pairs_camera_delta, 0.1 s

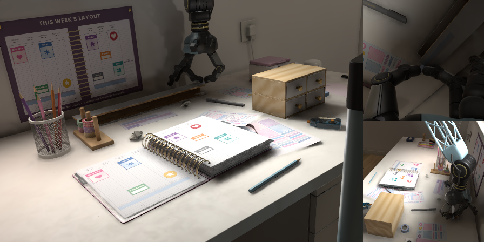R 75 -139 1250, 8 93 37, -93 -6 35, 2, tips 0 -18 158, 30 112 167, 0 7 158, -30 111 167. Base. Camera 361, -9 -93 -36

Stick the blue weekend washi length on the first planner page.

position x=-4 y=-6 z=-5 grip=-1 thumb thumb_x=+0 thumb_y=+3 thumb_z=-1 index index_x=+0 index_y=-1 index_z=+1 middle middle_x=+0 middle_y=+0 middle_z=+0 ring ring_x=+0 ring_y=-1 ring_z=+1 | base forward=+0 left=+0 turn_left=+0.0
